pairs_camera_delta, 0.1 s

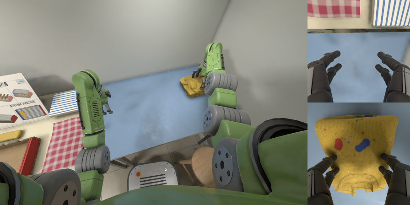R 347 -160 852, -1 56 83, 30 79 -53, 106, tips 18 -60 146, 18 61 146, -18 61 146, -18 -60 146. L -282 11 675, -5 38 92, -24 -90 36, 90, tips 18 53 146, 18 -53 147, -18 -53 147, -18 53 147. Base. Head -8 56. Camera 1463, 0 -56 -83

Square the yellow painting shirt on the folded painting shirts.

R: position x=+1 y=-4 z=-6 rotation rx=-0.1 ry=+0.0 rz=+0.0 grip=+3 thumb thumb_x=+1 thumb_y=-1 thumb_z=+0 index index_x=+0 index_y=+2 index_z=+0 middle middle_x=+0 middle_y=+1 middle_z=+0 ring ring_x=+0 ring_y=-1 ring_z=+0 | L: position x=+0 y=+0 z=+0 grip=-1 thumb thumb_x=+0 thumb_y=+0 thumb_z=+0 index index_x=+0 index_y=-1 index_z=-1 middle middle_x=+0 middle_y=+0 middle_z=+0 ring ring_x=+0 ring_y=+0 ring_z=+0 | base forward=+0 left=+0 turn_left=+0.0 | head pan=-0.1 tilt=+0.0
